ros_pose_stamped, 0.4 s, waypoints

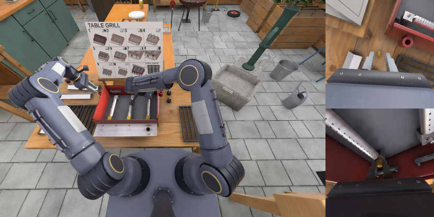R 530 85 893, 43 -25 -87, 51 86 0, 15. L 574 455 906, 9 -33 -94, -97 -25 0, 31. Base. Camera 42 1 1504, 53 -1 -85, -2 -100 0
right_pose: {position: {x: 0.5295, y: 0.0851, z: 0.8931}, orientation: {x: 0.254, y: 0.932, z: -0.068, w: 0.248}}
right_gripper: {position: 0.0148}
left_pose: {position: {x: 0.5744, y: 0.4550, z: 0.9061}, orientation: {x: 0.780, y: -0.601, z: 0.138, w: 0.106}}
left_gripper: {position: 0.0309}
base: {forward: 0.0000, left: 0.0000, turn_left: 0.000}

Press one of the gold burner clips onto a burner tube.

right_pose: {position: {x: 0.5293, y: 0.0852, z: 0.8863}, orientation: {x: 0.254, y: 0.932, z: -0.068, w: 0.249}}
right_gripper: {position: 0.0000}
left_pose: {position: {x: 0.5739, y: 0.4548, z: 0.9065}, orientation: {x: 0.780, y: -0.601, z: 0.138, w: 0.106}}
